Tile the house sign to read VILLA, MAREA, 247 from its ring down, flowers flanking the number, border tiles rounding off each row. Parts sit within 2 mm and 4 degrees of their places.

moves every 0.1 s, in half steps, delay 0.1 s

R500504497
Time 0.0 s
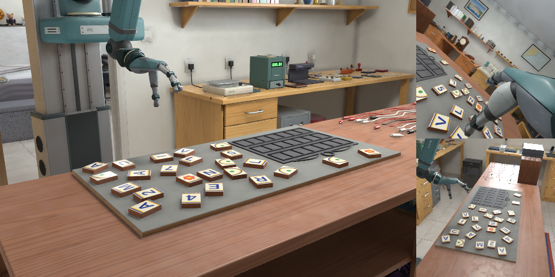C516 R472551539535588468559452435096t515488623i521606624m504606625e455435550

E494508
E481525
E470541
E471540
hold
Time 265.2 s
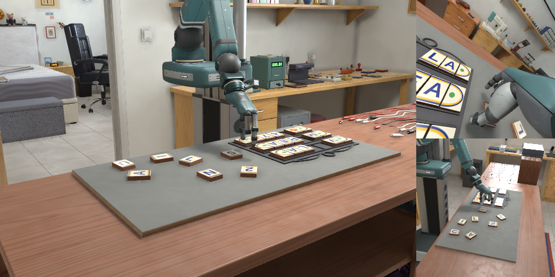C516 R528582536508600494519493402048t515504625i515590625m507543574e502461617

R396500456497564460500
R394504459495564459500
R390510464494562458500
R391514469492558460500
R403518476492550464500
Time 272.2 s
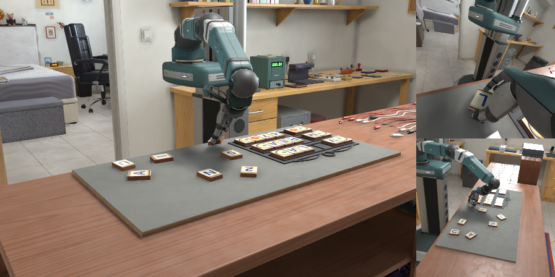C516 R507585552460591510525500597034t516512625i516577625m507544563e504506598

hold
hold
R500512500t501519497i501481496m500501499
R498522499t501515498i501484497
R498522499t500513498i501487498
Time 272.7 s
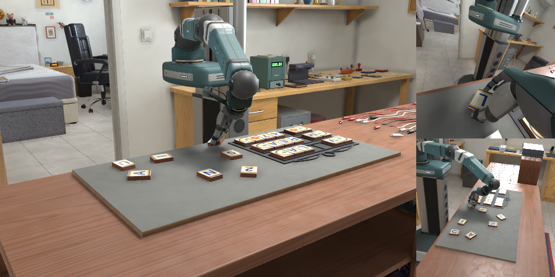C516 R508587552460591510525500597034t517512625i515577625m507545563e504507598

R501514498t500511499i501488499
R502510501499502502500t500510499i501490499
R502508501t500507499i501493499
R501504498500500500500t500503500i500497500
Rt500499500i500501500
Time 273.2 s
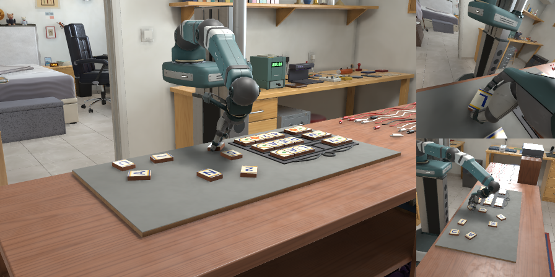C516 R508591552459591510525500597036t517511624i515577625m507545562e504511598

Rt500497500i500503500
Rt500495500i500505500
Rt499491500i500512500m500499505
Rt499495500i500509500m500499506
Rt499498500
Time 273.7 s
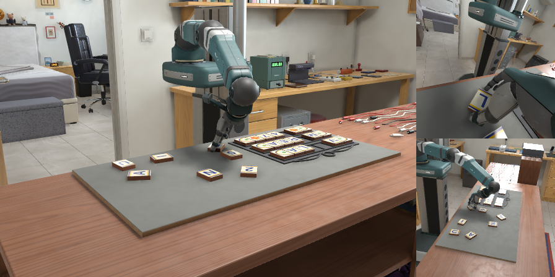C516 R508591551460591510525500597047t516504624i515587626m507545564e504512598

Rm500500506
Rm500500506
R499498502m500499505
R499488502
R499476502499502502500m500500501
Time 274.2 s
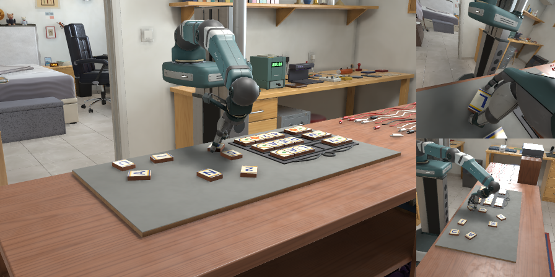C516 R508591552460591510525500597048t516504624i515589625m507544573e504511598

R495472504488512509500
R490476507480526517500
R483474510469542525500
R481474513461554529500
R482476514456564530500
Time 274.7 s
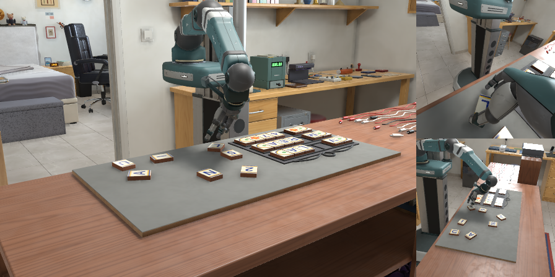C516 R505584553449586505545521587048t516504624i515589625m507544574e503496600

R482482514455570527500
R483486513456574522500
R486488512457576518500
R492490511458576514500
R494494508458578509500
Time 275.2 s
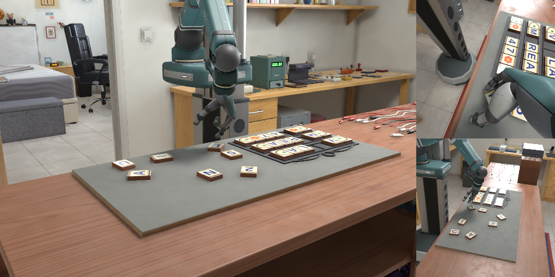C516 R501579557436576512576559528048t516504624i515589625m507544574e499472608

R496498505460580503500
R499500502461582499500
R503502500462582494500
R505504496464580488500
R506508495465578484500
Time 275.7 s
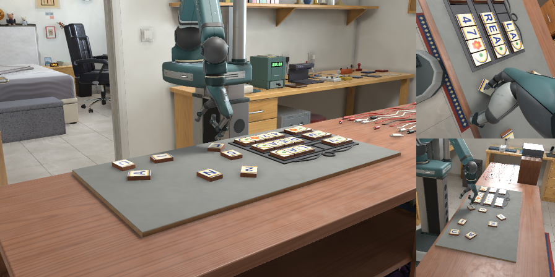C516 R502579558452583528567556450048t516504624i515589625m507544574e495459617

R506510492465578479500
R507510490465578474500
R507510488467578468500
R507512488467574463500
R505512486467570461500
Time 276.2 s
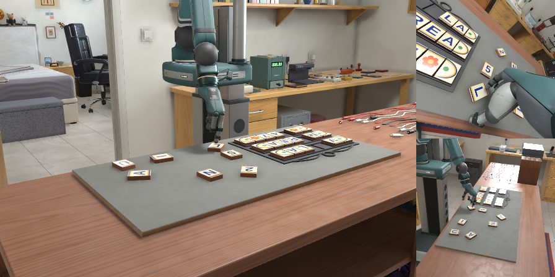C516 R504582556488597523526525407048t516504624i515589625m507544574e492453622

R501514488470562460500
R499514492476550465500
R499514494483536473500
R501512496489522482500
R500508497494510491500
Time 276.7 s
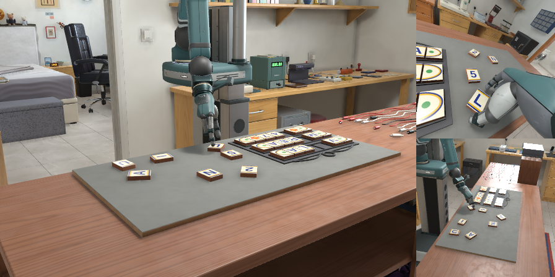C516 R507586552527596495478501402048t516504624i515589625m507544574e491455619

hold
hold
R500500500500500500500
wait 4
R500510497500502497500
R499520494498506496500
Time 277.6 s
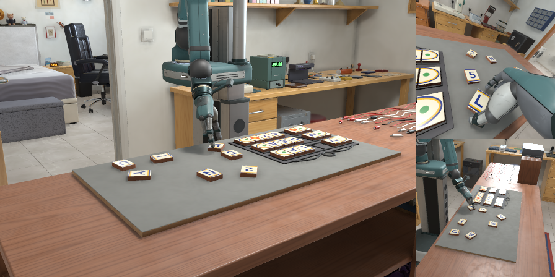C516 R507587552529595493475500403048t516504624i515589625m507544574e491456618

R498522496
R498514499t499506500i500495500
R500506500t499512500i500488500
Rt500512500
Rt500511500i500488500
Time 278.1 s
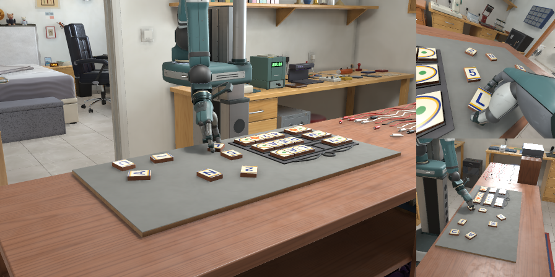C516 R507591551531595491473500404039t515510624i515582626m507544574e491460615

Rt500499500i500499500
Rt500506499i501493499m500500499
Rt501514499i502486498m500500497
Rt501520497i502481496
Ri502482497m500500497
Rt501522496i502480496m500500497
Rt501522497m500500497
Rm500500497
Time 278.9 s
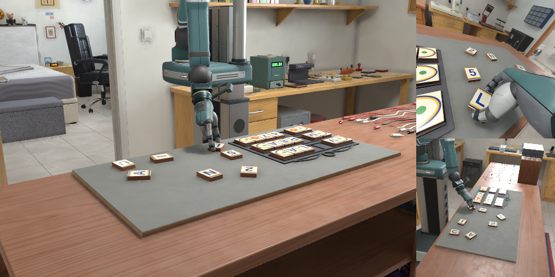C516 R507591551531595492473500404034t515512624i515578625m507544569e491460615

R500498500t501521497m500500497
R500494500
R500488500t501522497m500500497
R500480500
R503472500500500500500
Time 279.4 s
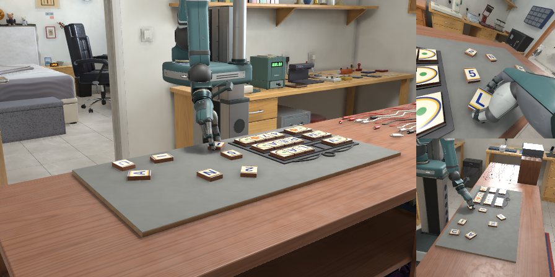C516 R507589551531595492473500404034t515512624i515577625m507544565e491459616

R523468492500492503500m500501498
R549470484500482507500
R582474476499470512500
R606478474499462514500
R625484475500456517500
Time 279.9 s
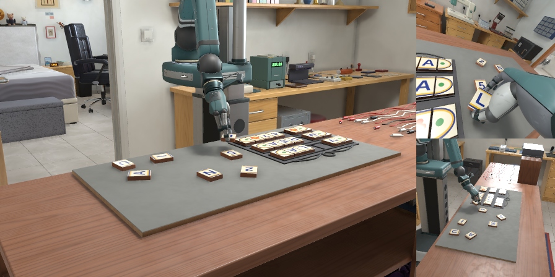C516 R519582547526597496489499401034t515513624i515578625m507545563e495455620

R634488480500456517500
R639492486498454516500
R641494494497456515500
R640500502495456514500
R637504509495458514500
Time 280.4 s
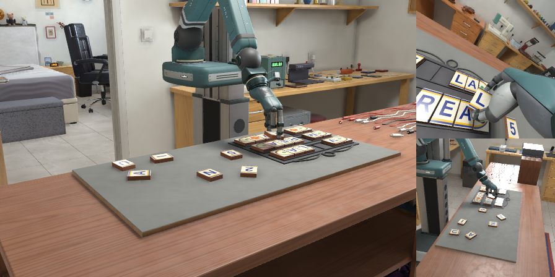C516 R553580543510599502530499405034t515513624i515578625m507545563e510460620

R622508513496462512500
R603510516496468509500
R571514512496478505500
R546514509498488503500
R521510505
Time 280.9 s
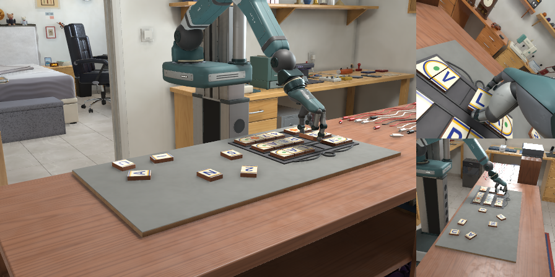C516 R577582546501600500555500416034t515513624i515578625m507545563e523469620

R508504503500498500500
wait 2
Rt501519497i502482497
Rt501516498i502485498
Rt501513499i501487499
Rt501512499i501489499
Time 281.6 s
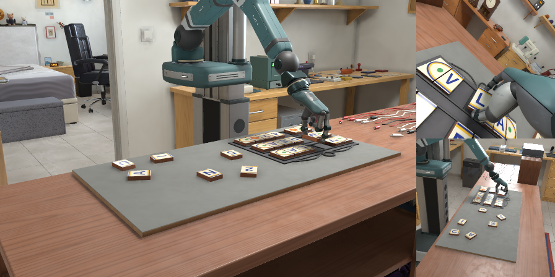C516 R580584546500600500557500418034t515513624i515578625m507545563e524470620

Rt501510499i501490499
hold
R500500500t501509499i501491499
R498512499t500508499
R500522497i500492499
R500522497
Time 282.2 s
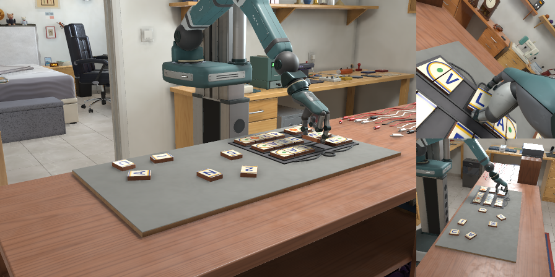C516 R580585546500600500557500418035t515512624i515578626m507545563e524471620

R500514500m500500501
R500508500
R498508499t500508500i501493499
R498506499
R500506500
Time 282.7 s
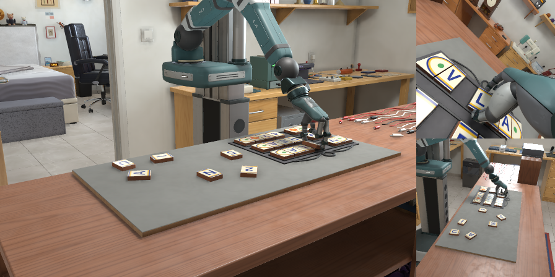C516 R580589546500600500557500418035t515512624i515578625m507545564e525474619

hold
hold
hold
hold
hold
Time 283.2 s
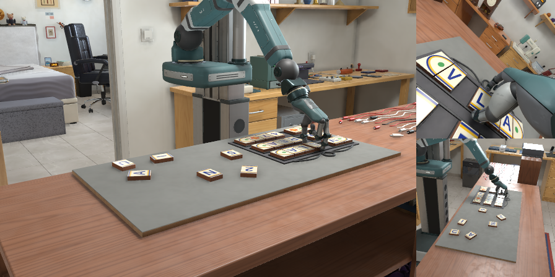C516 R580589546500600500557500418035t515512624i515578625m507545564e525474618

Rt500504500i500496500
Rt500499500i500499500
Rt500498500i500502500
Rt500496500i500504500
Rt500492500i500511500m500499503
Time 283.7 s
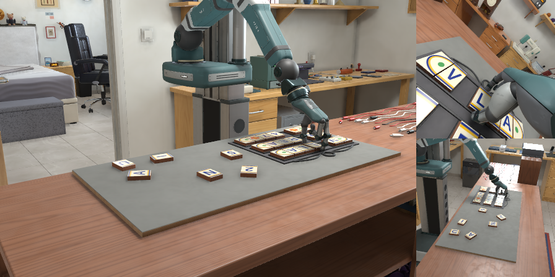C516 R580589546500600500557500418037t514510624i515579625m507545564e525474618

Rm500499505
Rt500496500i500506500m500500506
Rt501500500m500500506
Rm500500505
Rm500499504
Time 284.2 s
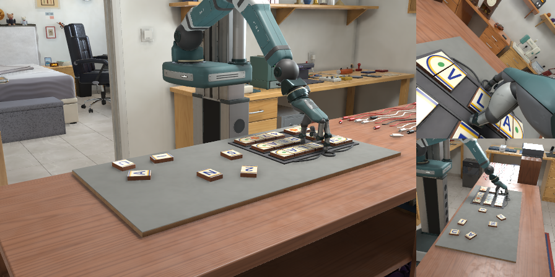C516 R580590546500600500557500418048t515504625i515589625m507544571e525474618

R499492502
R499482502
R493474490501504498500
R477474471501512496500
R458476446503520492500
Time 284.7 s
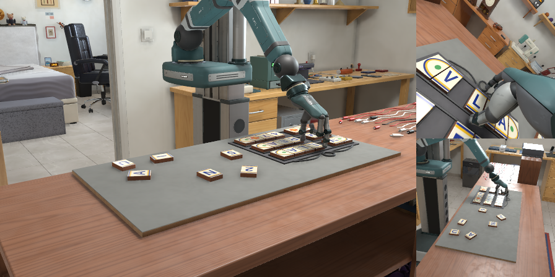C516 R579586544501600501555500416047t515504625i515589625m507543574e525472619

R437482427504530491500
R422488413504536488500
R410492406502538487500
R403498406502538487500
R398500410502538487500
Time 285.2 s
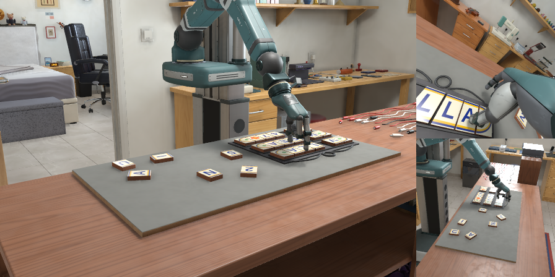C516 R561582523511599502528499404047t515504625i515589625m507543574e516475612

R393504416502538487500
R391508419501538486500
R396512428499534487500
R407514441501530488500
R428516457500522493500
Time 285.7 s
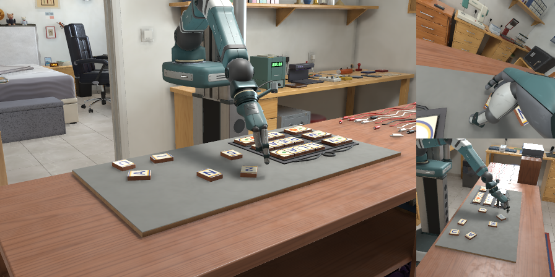C516 R535584502524597498495500400047t515504625i515589625m507543574e504483604

R450516473499514494500
R472514487500508497500
R486506495
hold
hold
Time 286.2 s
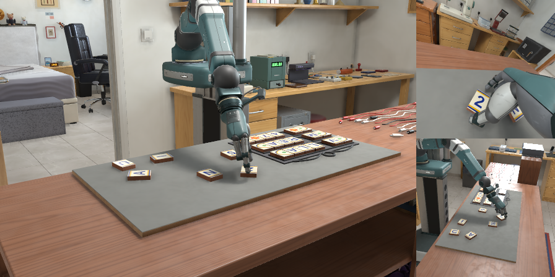C516 R526587497527596496485501401047t515504625i515589625m507543574e499489601

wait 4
R501510498
R501520498
R500522500
R500514500t500505500i501495500
R500506500t500511500i501489500
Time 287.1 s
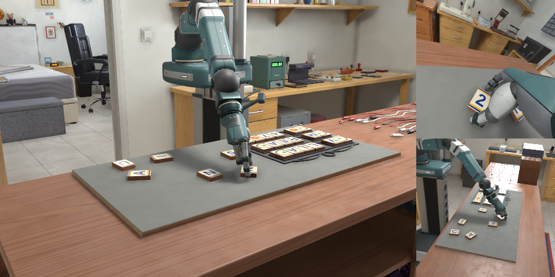C516 R526590497527596496485501401047t515504625i515589625m507543574e499491600

R500502500t500511500i501489500
Rt500510500i500488500
Rt500510500i499500500
Rt500502500i500496500
Rt500510499i501489498m500500498
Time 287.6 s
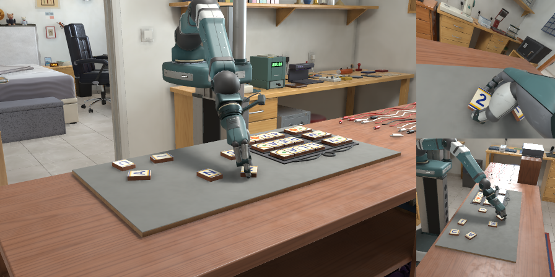C516 R526591497527596496485500401035t515512625i515579626m507543574e499492600

Rt501516498i502480497m500500497
Rt501518497i502480496m500500497
Rt501521496i502480496m500500497
Rt501522496i502480496m500500497
Rm500500497
R500498500t501521497m500500497
R500494500
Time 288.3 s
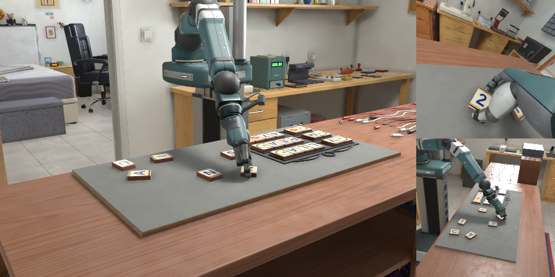C516 R526591497527596496485500401033t516512624i515577625m507543569e499492600

R500488500m500500497
R500478500
R502472504m500500497
R514472518499496502500
R533474537500490503500
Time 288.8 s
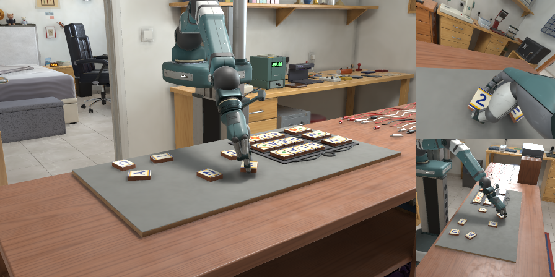C516 R526587497527596496485500401033t516512624i515577625m507544565e499489601

R552476561499484504500t500521497m500501499
R565480580501480506500
R573484596500476507500
R574486605500474507500
R571490609500474507500
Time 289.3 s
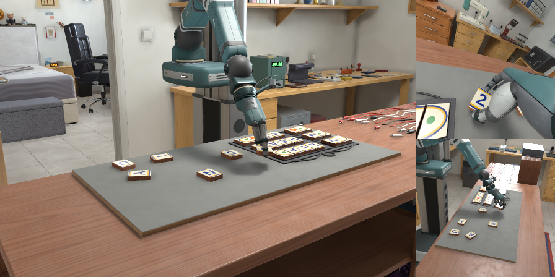C516 R540581514523597499500499400034t515512624i515577625m507544563e504474608

R569492613501472508500
R563494616501472508500
R558496620500472507500
R551498622498470509500
R547500624498470509500
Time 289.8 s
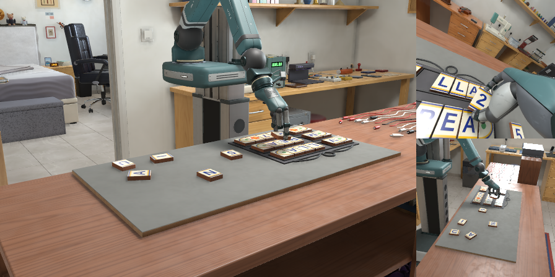C516 R554580541516599503522499403034t515512624i515577625m507544563e512461621

R542504625500470507500
R535508625500470507500
R526512613500472507500
R519514596498478506500
R513516567499484504500
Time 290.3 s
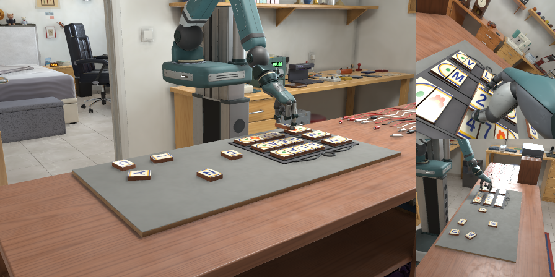C516 R564581575507600503550500413034t515512624i515577625m507544563e517453632

R508516543500490503500t502521497m500501500
R506512522
hold
R502500501
hold
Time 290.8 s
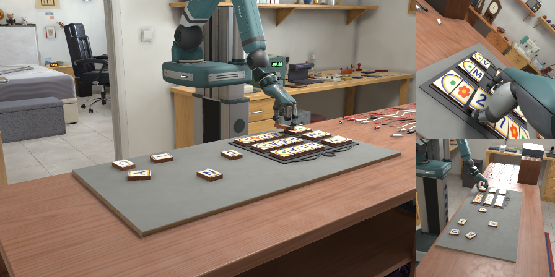C516 R565584586505600503557500418034t515512624i515577625m507545563e520452635

Rt502519498i502482497
Rt502515499i501485498
Rt502513499i501487499
Rt501511499i501489499
Rt500510499i501490499
Rt500509499
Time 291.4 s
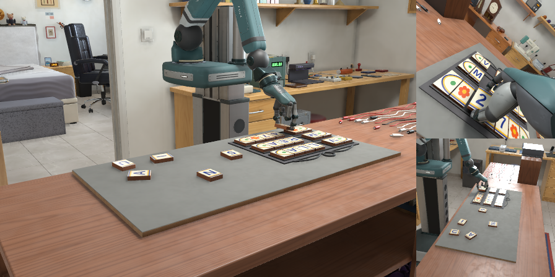C516 R565584586505600504557500418035t516512625i515578626m507545563e520452635

Ri501491498
R500502500t500508500i500492499
R500512500500498500500
R501522498499498502500i500493499
R501522498t500508499
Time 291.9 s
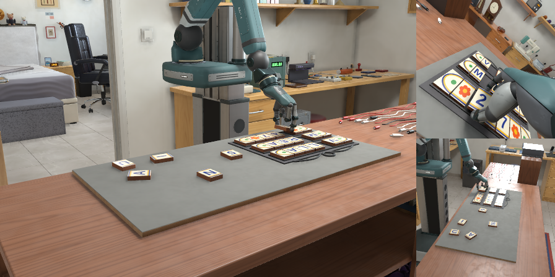C516 R566585586505600503557500418036t516511625i515578625m507545563e520453634

R500516500
R500510503m500499501
R502508501
hold
R500502500
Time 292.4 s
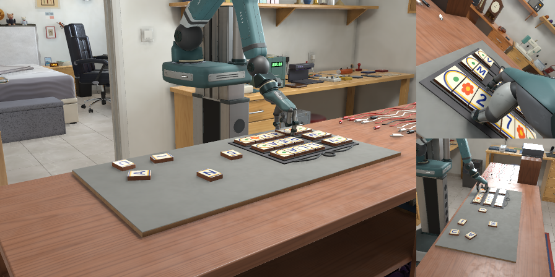C516 R566590585504600503558500418035t515511624i515578625m507544564e522456632

hold
hold
hold
hold
Rt500506500i501495500
Rt500502500i500498500
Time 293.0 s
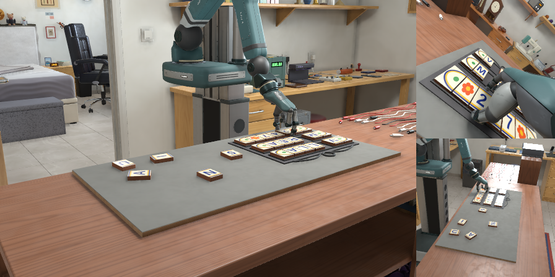C516 R566590585504600503558500418035t515512624i515578625m507544564e522456632

Rt500499500i500501500
Rt500497500i500503500
Rt500495500i500505500
Rt500491500i500511500m500499505
Rt500494500i500509500m500500506
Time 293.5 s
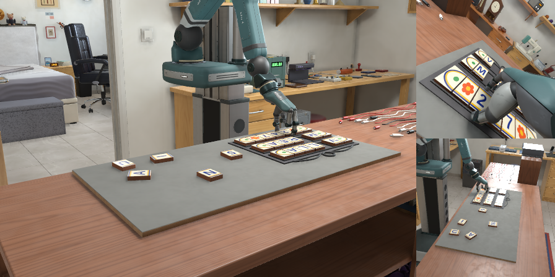C516 R566590585504600503558500418039t515509624i515581625m507544564e522456632

Rt500498500i500505500m500500506
Rm500500506
hold
R499498502
R499488502m500500502
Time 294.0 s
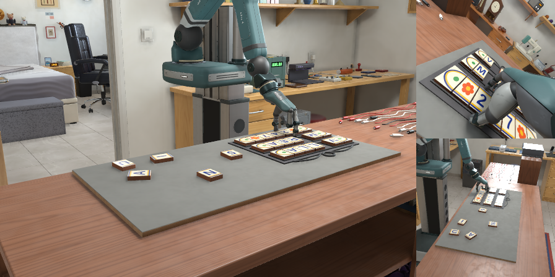C516 R566590585504600503558500418048t515504624i515589625m507544573e522456632

R498476496t500505500i500495500
R491474476499502502500
R481476451499506502500t500505500i500495500
R467480421498510503500t500504500i500495500
R453484398496512505500t500501500i500498500
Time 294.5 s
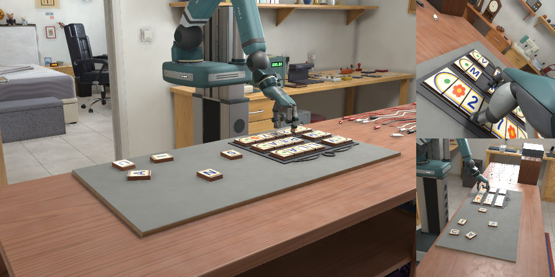C516 R564585582504600503556500417042t515508624i515585625m507544574e519454633

R441488387496514505500t500506500i501494500m500500498
R431492385496514505500t500501500i500498500m499500500
R423492386494514505500t501505500i501494500m500500498
R416494388495514506500t500499500i500502500m500500501
R410496394495514506500i500502500
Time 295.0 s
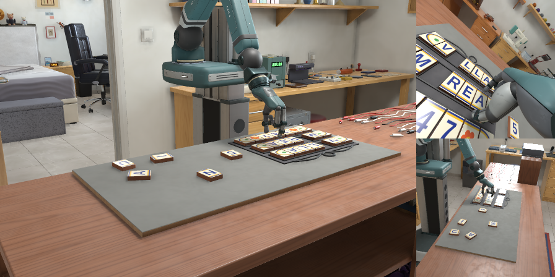C516 R549582552499600499545500411034t515513624i515579625m506544574e510458623

R406498398496514505500t500499500
R400500404496514505500
R394500407496514505500
R391500412495514506500
R387502417498512506500
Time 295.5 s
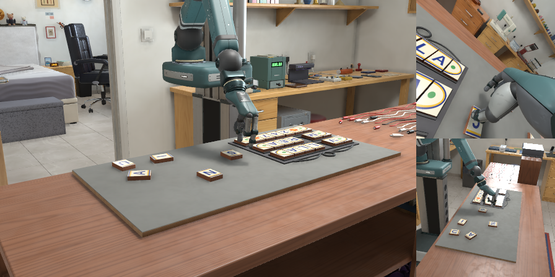C516 R524581525494600497533500406035t515513624i515581625m506544574e500465613

R384504425498512506500
R381504429498512506500
R377504434498512506500
R375506440498512506500
R373508446498512506500
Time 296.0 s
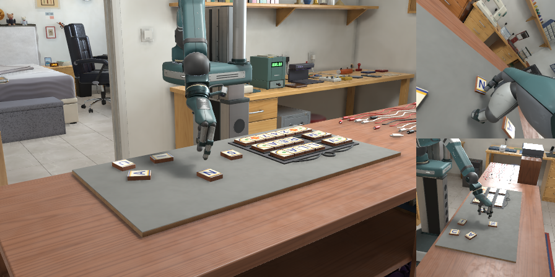C516 R494582505488599497522500402035t515513624i515581625m506544574e487476604

R374510452498512506500
R385512460498510506500
R403514470499508504500
R430514481498506503500
R456512490499504502500
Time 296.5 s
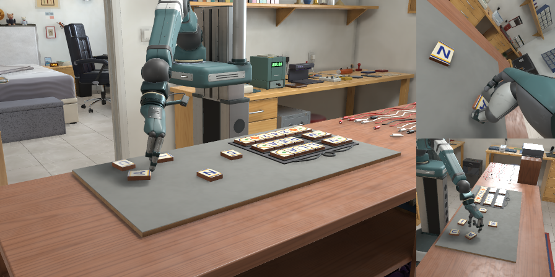C516 R464585494483599499512501401035t515513624i515581625m506544574e474489599

R479508495
R491502498
R497500500
hold
hold
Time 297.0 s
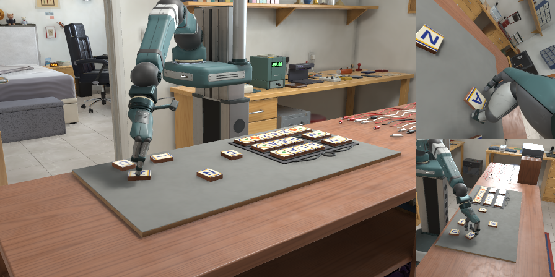C516 R458587492482598499510500400035t515513624i515581625m506544574e471493599

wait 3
R500510500
R500520500
R500522500
R500514500t500506500i500494500
R500508500t500512500i500488500
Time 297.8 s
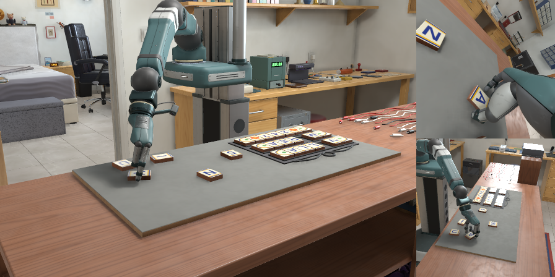C516 R458590492482598499510500400035t515513624i515581625m506544574e471495598

Rt500512500i500488500
Rt500511500i500488500
R500502500500500500500t500501499i501496499
Rt501507498i502489497m500500498
R499502502t501515496i503482495m500500497
